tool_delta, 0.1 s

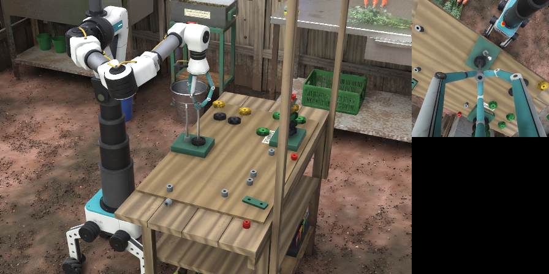R -33 1073 2079, 0 100 0, 36 0 93, 17, tips 0 -16 197, 12 8 198, -12 7 198. Base. Camera 1290, 0 51 86, 100 0 0

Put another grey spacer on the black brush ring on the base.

R499500507500500500517t500527489i463479480m537478480 B500500500
